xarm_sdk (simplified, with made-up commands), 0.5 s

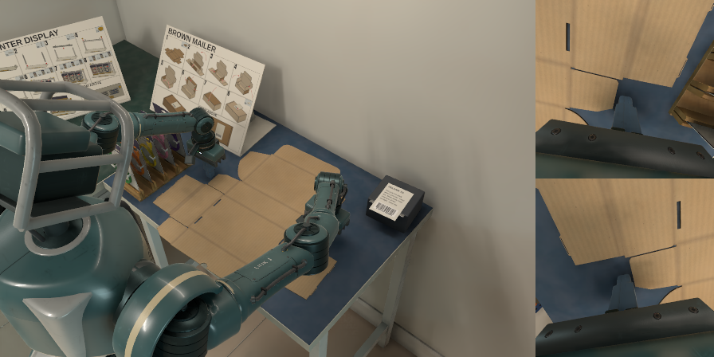R 603 -142 12, 1 2 -100, 1 100 2, 0. L 599 280 12, 1 0 -100, -2 100 0, 0. Base. Camera -162 -605 1158, 53 45 -72, 62 -79 -4
right.set_servo_cartesian([602.7, -142.4, 12.2, 178.9, 0.7, 179.6])
right.set_gripper_position(0)
left.set_servo_cartesian([598.9, 279.6, 12.1, -179.9, 0.8, -178.9])
left.set_gripper_position(0)
base.move(0.0, 0.0, 0.0)

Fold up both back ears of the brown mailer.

right.set_servo_cartesian([600.8, -129.4, 27.2, 178.7, 6.4, 179.6])
right.set_gripper_position(3)
left.set_servo_cartesian([598.4, 265.8, 27.3, -179.7, 6.7, -179.2])
base.move(-0.2, 0.0, 0.0)
